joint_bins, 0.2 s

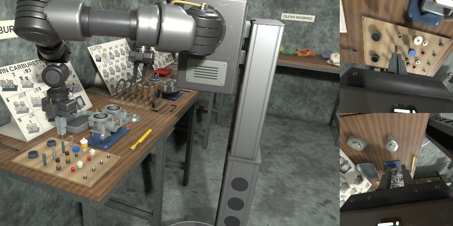R joints 97 49 -106 136 -60 -3 85, 380 -204 1049, 0 34 -94, -100 0 0, 28. L joints 95 23 -122 96 -60 1 64, 528 201 949, 0 0 -100, -99 14 0, 2. Torso joints 852. Base. Camera -20 986 1428, 18 -90 -40, -97 -23 6

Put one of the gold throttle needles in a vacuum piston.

129 128 128 128 128 130 128 64 144 128 129 140 123 138 138 0 126 128 128 128
